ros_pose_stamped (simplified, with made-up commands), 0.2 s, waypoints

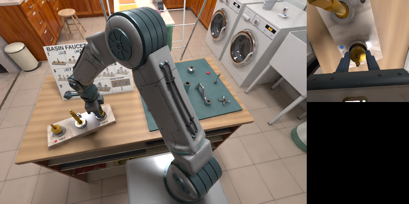R 425 330 76, 0 0 -100, 100 0 0, 38. Base. Camera -4 136 682, 58 -11 -80, -19 -98 0
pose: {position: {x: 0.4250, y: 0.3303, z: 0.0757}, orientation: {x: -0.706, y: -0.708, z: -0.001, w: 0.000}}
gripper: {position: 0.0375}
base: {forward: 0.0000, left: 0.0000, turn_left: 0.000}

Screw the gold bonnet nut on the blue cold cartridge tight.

pose: {position: {x: 0.4245, y: 0.3306, z: 0.0750}, orientation: {x: -0.738, y: -0.675, z: -0.001, w: 0.000}}
gripper: {position: 0.0276}
base: {forward: 0.0000, left: 0.0001, turn_left: 0.000}
